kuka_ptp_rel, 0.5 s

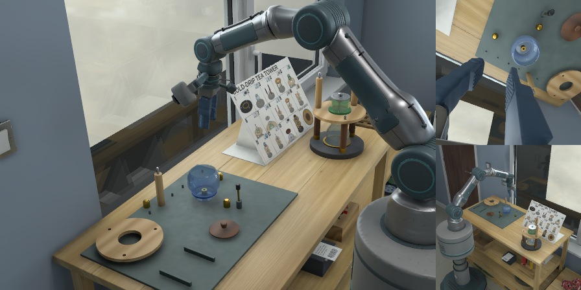R joints 6 40 74 3 58 -23, 714 -66 249, 14 3 -99, -26 97 -1, 43. Torso joints 205. Base. Camera -194 1115 946, 52 -72 -46, -82 -57 -4

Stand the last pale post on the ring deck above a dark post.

PTP_REL {A1 -10.14, A2 8.81, A3 -13.30, A4 -1.82, A5 4.09, A6 11.11}
